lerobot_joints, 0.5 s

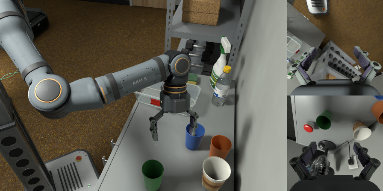R joints 7 62 87 42 -103 99, 406 -595 1118, -16 -32 -93, 96 -28 -6, 106. L joints -1 135 118 132 -70 21, 403 336 1341, 0 0 -100, 0 100 0, 106. Torso joints 928. Camera 119 -948 1678, 35 67 -66, 88 -47 -1
{"right_j1.pos": 7.4, "right_j2.pos": 61.7, "right_j3.pos": 86.8, "right_j4.pos": 41.7, "right_j5.pos": -103.4, "right_j6.pos": 99.4, "right_grip.pos": 100, "left_j1.pos": -0.6, "left_j2.pos": 135.5, "left_j3.pos": 118.0, "left_j4.pos": 131.7, "left_j5.pos": -69.8, "left_j6.pos": 20.5, "left_grip.pos": 100, "t1.pos": 927.7}

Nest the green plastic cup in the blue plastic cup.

{"right_j1.pos": 2.6, "right_j2.pos": 49.6, "right_j3.pos": 79.2, "right_j4.pos": 20.6, "right_j5.pos": -103.1, "right_j6.pos": 119.4, "right_grip.pos": 100, "left_j1.pos": -0.7, "left_j2.pos": 135.7, "left_j3.pos": 118.0, "left_j4.pos": 131.8, "left_j5.pos": -69.8, "left_j6.pos": 20.4, "left_grip.pos": 100, "t1.pos": 927.8}
